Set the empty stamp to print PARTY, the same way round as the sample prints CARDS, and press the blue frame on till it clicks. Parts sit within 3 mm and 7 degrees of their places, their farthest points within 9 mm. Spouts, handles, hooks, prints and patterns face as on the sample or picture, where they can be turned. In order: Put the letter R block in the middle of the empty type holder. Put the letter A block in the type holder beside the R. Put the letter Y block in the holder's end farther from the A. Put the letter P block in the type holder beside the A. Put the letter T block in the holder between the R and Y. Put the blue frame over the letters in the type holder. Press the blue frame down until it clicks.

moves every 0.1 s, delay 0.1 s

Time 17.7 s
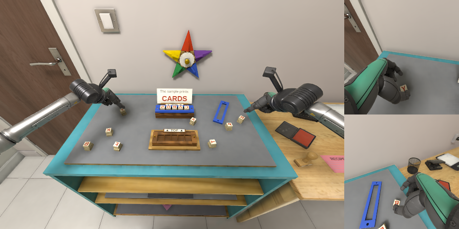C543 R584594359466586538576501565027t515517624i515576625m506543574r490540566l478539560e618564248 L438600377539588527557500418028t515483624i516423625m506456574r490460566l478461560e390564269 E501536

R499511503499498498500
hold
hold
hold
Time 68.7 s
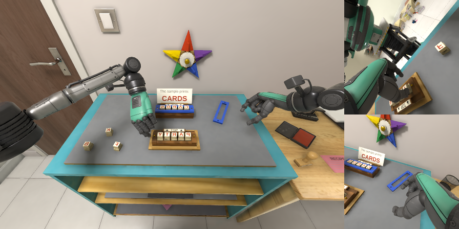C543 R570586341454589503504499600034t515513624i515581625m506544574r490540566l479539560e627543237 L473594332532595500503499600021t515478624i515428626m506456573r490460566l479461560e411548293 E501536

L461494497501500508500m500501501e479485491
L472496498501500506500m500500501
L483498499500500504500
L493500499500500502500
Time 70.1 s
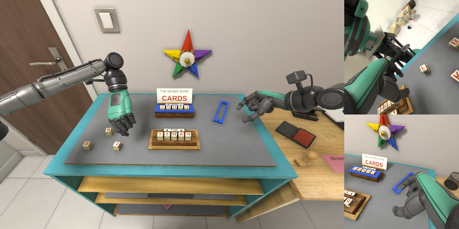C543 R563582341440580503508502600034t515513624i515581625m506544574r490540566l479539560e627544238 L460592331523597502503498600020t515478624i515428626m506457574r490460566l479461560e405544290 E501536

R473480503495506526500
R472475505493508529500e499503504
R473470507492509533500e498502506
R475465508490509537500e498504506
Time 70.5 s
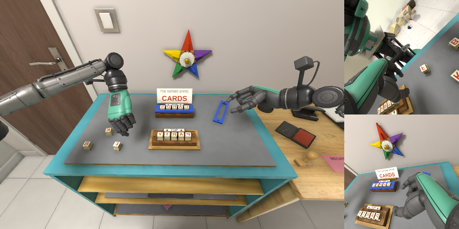C543 R550571344413548505515516598034t515513624i515581625m506544574r490540566l479539560e626546240 L460593332523597502503498600020t515478624i515428626m506457574r490460566l479461560e405544290 E501536

R479463510488510540500e498507505
R485461514485512542500e497508507
R491460517483512545500e497507508
R498462520480513547500
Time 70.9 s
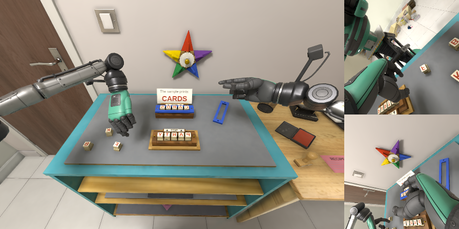C543 R543552350402491517511544589034t515513624i515581625m506544574r490540566l479539560e625549243 L460593332523597502503498600020t515478624i515428626m506457574r490460566l479461560e405544290 E501536

R506467523477514548500
R513474526475514550500
R520483529473514551500
R526493532470515551500
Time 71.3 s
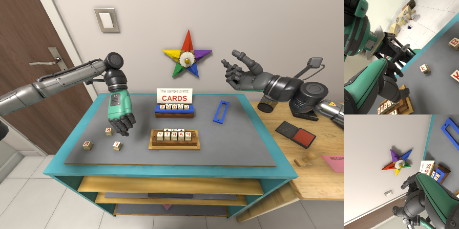C543 R549539362435441548484572567034t515513624i515581625m506544574r490540566l479539560e623553247 L460592331523597502503497600020t515478624i515428626m506457574r490460566l479461560e405544290 E501536

R529503533468515551500e494505512
R531514533467516551500e492509513
R531524531466517551500e491509515
R528531528466518551500
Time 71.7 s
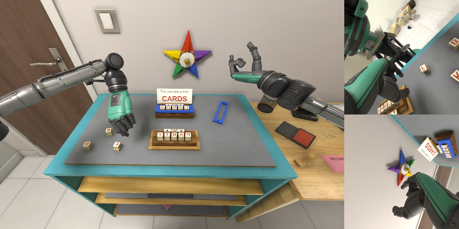C543 R565544378498447585441569542034t515513624i515581625m506544574r490540566l479539560e620556253 L460593332523597502503498600020t515478624i515428626m506457574r490460566l479461560e405544290 E501536

R523537524466518550500
R517540519465517548500
R510541513465517545500
R503540507465518542500
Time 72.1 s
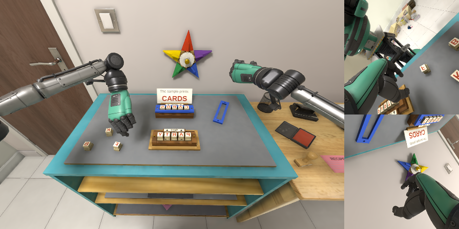C543 R574563386539508592412533535034t515513624i515581625m506544574r490540566l479539560e615558261 L460593331522597502503498600020t515478624i515428626m506457574r490460566l479461560e405544290 E501536

R498537502465517539500e485501522
R495532498465516535500
R493526494465514531500
R491520490466511526500
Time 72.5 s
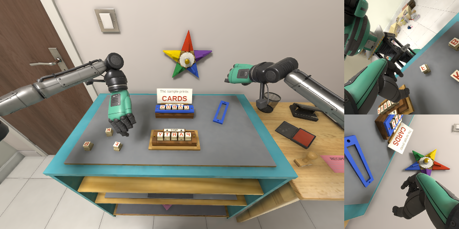C543 R573579385537570561412507547034t515513624i515581625m506544574r490540566l479539560e608559270 L460593331522597502503497600020t515478624i515428626m506457574r490460566l479461560e405544290 E501536

R491513488469507521500
R491508487473503517500
R491504487478501514500e484499515
R492501487481499512500e486500513
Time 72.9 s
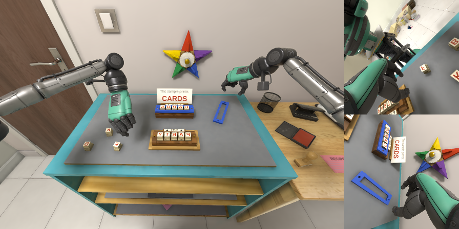C543 R568585378517595525414502551034t515513624i515581625m506544574r490540566l479539560e601558278 L460593332522597502503498600020t515478624i515428626m506457574r490460566l479461560e405544290 E501536

R492500488484498510500e488499511
R493499490488498508500e490498509
R494498492491498506500
R496498494493498505500
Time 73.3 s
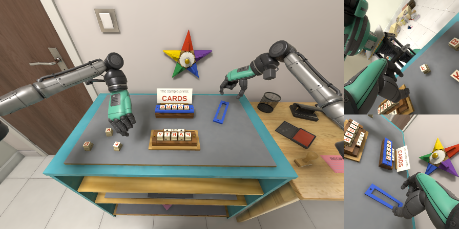C543 R564585373504600507412501548034t515513624i515581625m506544574r490540566l479539560e597557282 L460593332523597502503497600020t515478624i515428626m506457574r490460566l479461560e405544290 E501536

R497499496496499503500
hold
hold
hold
R500503501
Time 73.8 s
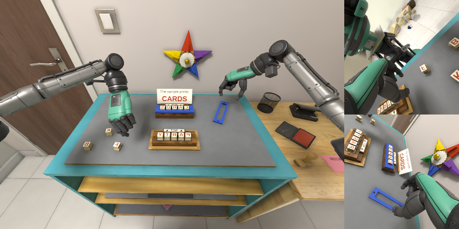C543 R564585372502600503412500547034t515513624i515581625m506544574r490540566l479539560e596557282 L460593332523597502503498600020t515478624i515428626m506457574r490460566l479461560e405544290 E501536

R500508502
R500516505
R500523507
R500532509
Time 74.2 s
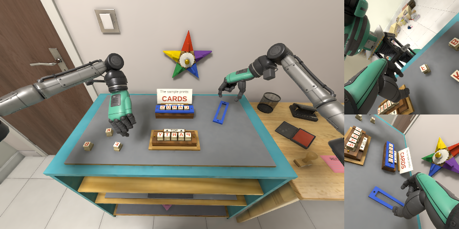C543 R564590374502600503412500547034t515513624i515581625m506544574r490540566l479539560e594558283 L460593332523597502503498600020t515478624i515428626m506457574r490460566l479461560e405544290 E501536

R501537510
R500535509
R500528507500500500500
R500519505
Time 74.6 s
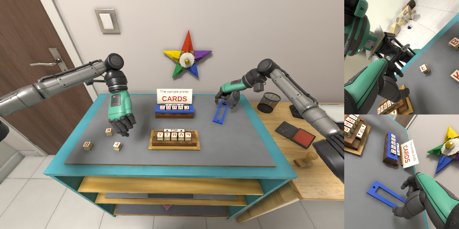C543 R564604378502600503412500547034t515513624i515581625m506544574r490540566l479539560e589561285 L460593332522597502503498600020t515478624i515428626m506457574r490460566l479461560e405544290 E501536

R500511503
R500505501
hold
hold
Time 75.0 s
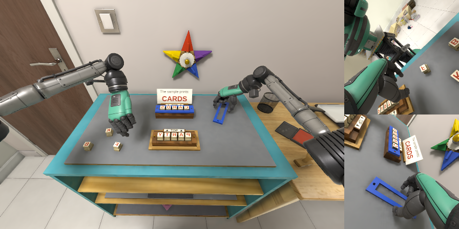C543 R564609379502600503412500547034t515513624i515581625m506544574r490540566l479539560e587562286 L460593332523597502503498600020t515478624i515428626m506457574r490460566l479461560e405544290 E501536

hold
R501499500
hold
R499501500
R498504500501500501500
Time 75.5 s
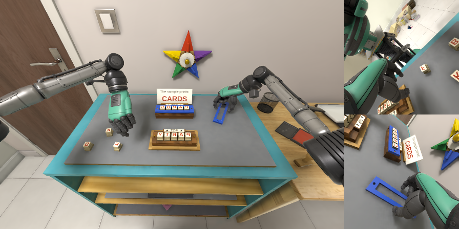C543 R564609379502600503412500547034t515513624i515581625m506544574r490540566l479539560e587562286 L460593332523597502503498600020t515478624i515428626m506457574r490460566l479461560e405544290 E501536

R498506500
R499506501501500501500
R499505501
R499505500501500502500
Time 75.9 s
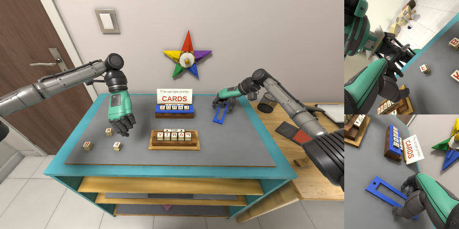C543 R563611379500600504412498547034t515513624i515581625m506544574r490540566l479539560e586563286 L460593332523597502503498600020t515478624i515428626m506457574r490460566l479461560e405544290 E501536

R498505500
R500500500500500500500
R500500500500500500500
hold
